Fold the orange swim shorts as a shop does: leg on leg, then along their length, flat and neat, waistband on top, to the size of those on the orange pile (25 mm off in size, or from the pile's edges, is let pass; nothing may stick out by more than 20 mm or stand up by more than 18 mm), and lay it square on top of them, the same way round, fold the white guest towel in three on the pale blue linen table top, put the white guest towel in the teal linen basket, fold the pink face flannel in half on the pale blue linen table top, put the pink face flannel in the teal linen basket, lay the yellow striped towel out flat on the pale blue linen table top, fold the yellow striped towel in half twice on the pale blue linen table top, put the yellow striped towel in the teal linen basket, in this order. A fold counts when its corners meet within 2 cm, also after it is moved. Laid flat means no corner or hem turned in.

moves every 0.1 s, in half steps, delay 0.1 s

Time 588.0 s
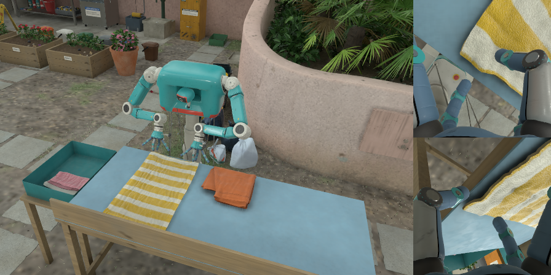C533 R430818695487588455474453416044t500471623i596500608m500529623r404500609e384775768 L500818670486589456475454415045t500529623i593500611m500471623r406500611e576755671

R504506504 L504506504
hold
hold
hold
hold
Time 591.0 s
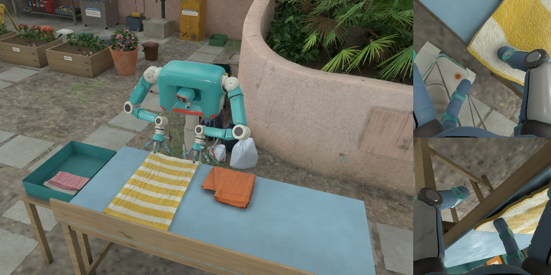C533 R432826700487588454474453416046t500471623i596500608m500530624r404500609e385776773 L501826677486588454476452416048t500532624i597500608m500471623r406500610e575761676

Rm500497499 Lt500492498
Lt500491498
R504506506 L506508508r497500497
R504504508 L508508510
R504504510 L508508512t500492498
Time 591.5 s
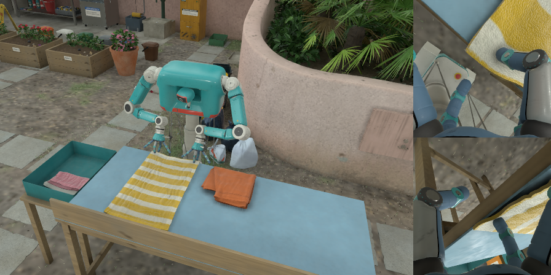C533 R432826700487588454474453416045t500471623i596500608m500529623r404500609e385776773 L501826677485588454476452416046t500530623i597500608m500471623r406500610e575761676

L508510512
Rm500498500
hold
hold
R504504502t500502500m500497500 L506508504t500495499m500502500r498500498
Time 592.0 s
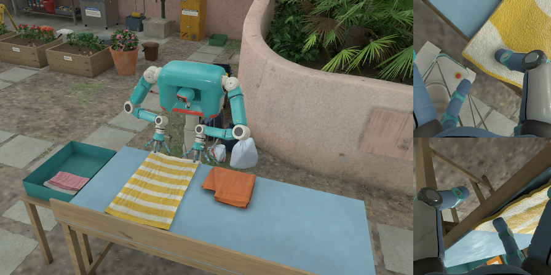C533 R432826700487588454474453416044t500471623i596500608m500529623r404500609e385776774 L502825678486588454476452416044t500528623i597500608m500471623r406500610e575761676

R504502500t500505500m500494500 L506506502t500499500m500505500
R502500498t500505500 L506506500t500501500m500505500
R502500498t500505500m500494500 L504506498m500505500
R502502498t500505500m500494500 L504504496m500505500
R504502498t500505500m500494500 L504502494m500505500
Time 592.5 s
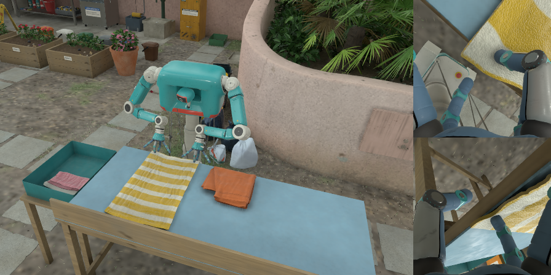C533 R431825699487588454474453416034t500476623i596500608m500524624r404500609e385776773 L502825678486588455475453415039t500528622i597500608m500475623r406500611e575761676

R504502498t500505500m500494500 L504502494m500505500
R502502498t500505500m500494500 L502502496m500505500
R502502500t500505500m500494500 L502500498m500505500
R502500500t500505500m500493499 L502500498m500505500
R502500500t500505500m500493499 L502498498m500506500
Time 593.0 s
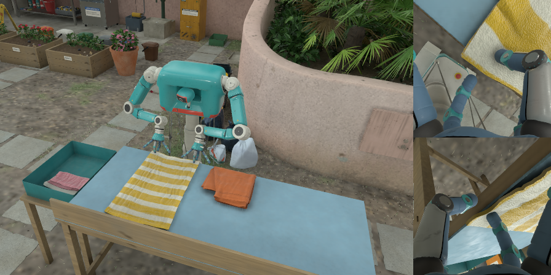C533 R431824698487588454474453416019t500484623i596500608m500516624r404500609e385776772 L501825676486588455476453415033t500528623i597500608m500482623r406500611e575760675

R502498500t500505500m500493499 L502496498m500506500
R502496500t500505500m500494500 L504496498m500506499
R504496498t500505500m500494500e483488461 L504496500m500506499
Rt500506500m500494500e483488463 Lm500506500
Rt500506499m500492501
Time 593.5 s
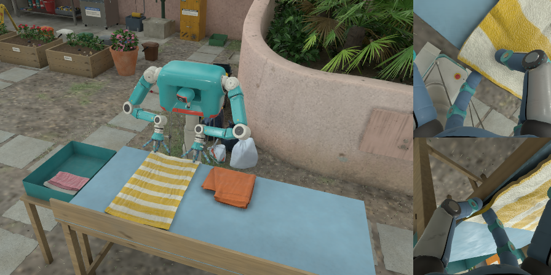C533 R431823696487588455474453416004t500492624i596500608m500509624r404500609e384775770 L501823675486588455475453415025t500529623i597500608m500490623r406500611e575758674

R504504506t500507499m500491500 Lm500505500
Rt500508498 Lm500507502
Rt500509495i499500501m500485493 Lm500507501
Rt500518488i496500503m500470483r503500503 Lt500498500m500508498
Rt500526480i495500504m500459470r505500504 Lt500493498i497500502m500511492r499500499
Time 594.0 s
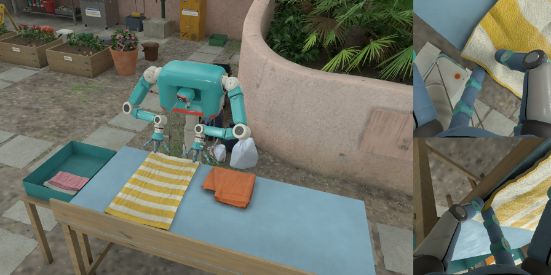C533 R431822696487588454474453416000t500494626i596500608m500507628r404500609e384775769 L501822675486588455475453415019t500529623i597500608m500497626r406500611e575758674

Rt500528479i495500504m500457467r505500504 Lt500492498i495500504m500512492
R504506506502500502500t500527480i495500504r505500504 Lr501500500
Ri495500504r505500504 Lt500494498m500509495
Ri494500504r505500504 Li498500502
Ri494500504r506500504 Li498500502
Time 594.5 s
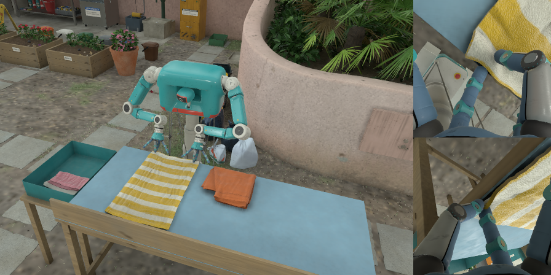C533 R430822696487588455474453416000t500495624i589500614m500502626r410500614e384775769 L501822675486588455475453415015t500528623i592500612m500499624r410500614e575758674

Ri494500504r504500502
Ri494500503r502500501
Ri495500503r503500502
Ri496500502r505500503
Ri496500502r504500502
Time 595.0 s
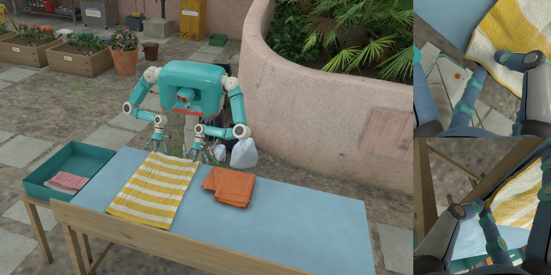C533 R430822696487588455474453416000t500495624i580500620m500502626r416500618e384775769 L501822675486588455475453415015t500528623i590500613m500499624r411500615e575758674

Ri498500501r502500501
Ri498500501r502500501
Rt500526481m500461469
Rt500515489i504500498m500473481r497500498 Lt500496499i501500499m500500499
Rt500495496i511500493m500497493r490500494 L504504504t500499499i504500497m500484500
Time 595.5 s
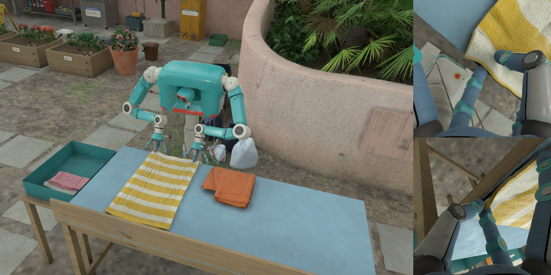C533 R430822696487588455474453416000t500495624i577500622m500502626r421500621e384775769 L501822675486588455475453415015t500528623i590500614m500499624r411500615e575758674

R506506508t500480499i517500489m500522497r489500493 L504502504t500501500i506500495m500476500r492500493
Rt500476499m500527496r489500492 L504502506t500502500m500473498
R506502506t500480500i510500492m500528497r492500494 L504502506m500482499
Rt500492500m500515499r493500494 Lr495500495
Rt500499500i502500498m500505500 L504502504r497500497
